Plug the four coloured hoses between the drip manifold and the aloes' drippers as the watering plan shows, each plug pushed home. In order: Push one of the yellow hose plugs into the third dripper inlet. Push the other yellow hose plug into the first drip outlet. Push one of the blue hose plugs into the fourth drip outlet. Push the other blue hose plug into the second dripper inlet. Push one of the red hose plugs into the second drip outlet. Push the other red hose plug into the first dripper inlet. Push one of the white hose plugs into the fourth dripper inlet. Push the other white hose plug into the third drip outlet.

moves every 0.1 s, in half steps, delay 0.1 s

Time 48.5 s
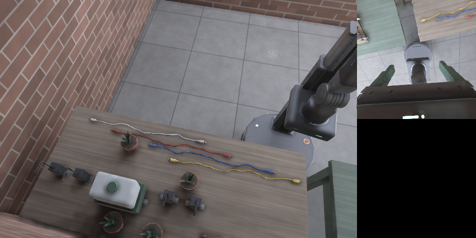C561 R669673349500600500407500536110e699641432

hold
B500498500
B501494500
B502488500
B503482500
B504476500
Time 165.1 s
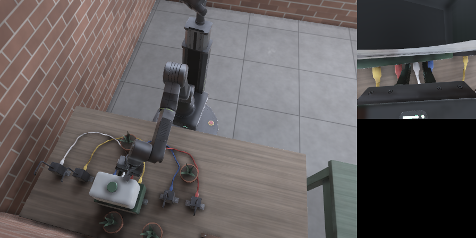C561 R435772319455586476411459521028e497703416

R506424542489496494500
R497418546487494491500
R493416551482492488500
R497422555477492488500
R513434555473494487500
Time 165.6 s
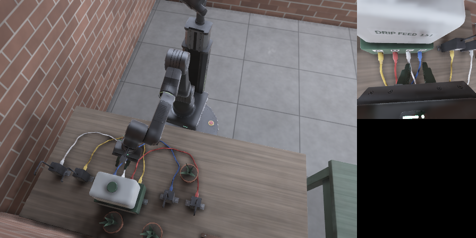C561 R435753329462585465408468521028e499697432

R528444554469494485500
R531448556469494485500
R525448559469496485500
R523454563470498484500
R520462563473498483500
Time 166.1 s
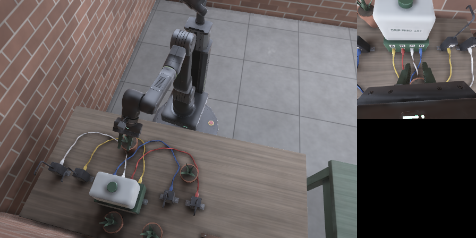C561 R441738344475576440404486523028e507693456

R517470553479500488500
R513480539486500492500
R507490520493500496500
R501496507
hold
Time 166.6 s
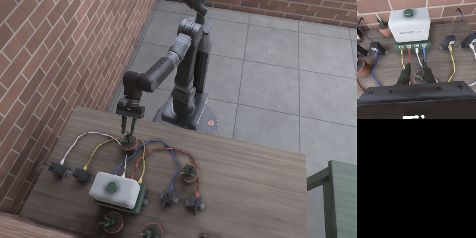C561 R445731356482567428403499523028e514693470

R500500500
hold
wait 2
R499500497
hold
R500500500
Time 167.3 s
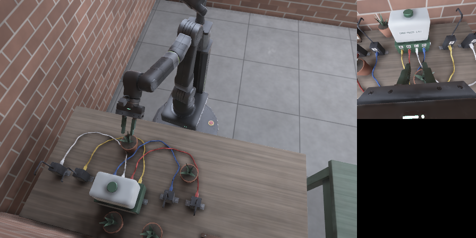C561 R444731356482567428403499523028e514693470

hold
hold
hold
hold
hold
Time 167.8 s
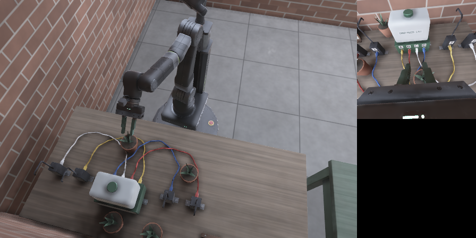C561 R444731356482567428403499524028e514693470

hold
hold
hold
hold
hold
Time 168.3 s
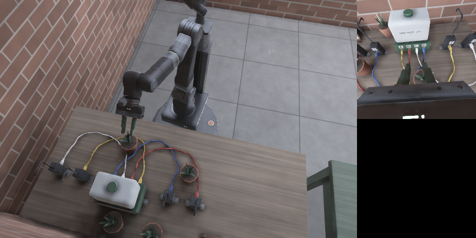C561 R444731356482567428403499524028e514693470

done
